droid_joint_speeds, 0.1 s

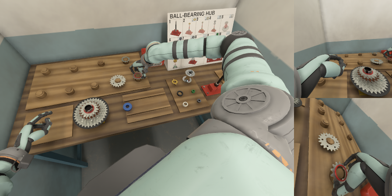R joints 53 72 -69 97 77 -43 40, 507 -307 37, -10 3 -99, 95 31 -9, 34, tips 13 8 95, 13 71 95, 5 38 53. L joints 0 23 -13 137 50 -72 66, 388 110 137, 17 -68 -71, -98 -5 -19, 0, tips 28 -65 80, 24 -92 101, 4 -34 54. Torso joints 281. Base. Camera 94 -43 577, 41 -34 -84, -58 -81 5

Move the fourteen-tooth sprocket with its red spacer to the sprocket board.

[-0.02, 0.01, 0.00, 0.03, -0.04, 0.00, 0.04, 0.76, 0.000, 0.000, 0.000, 0.000, 0.000, 0.000, 0.000, 0.000, 0.000, 0.00, 0.00, 0.00, 0.00, 0.00, 0.00, 0.00, 1.00, 0.000, 0.000, 0.000, 0.000, 0.000, 0.000, 0.000, 0.000, 0.000, 0.000, 0.000, 0.000, 0.00]
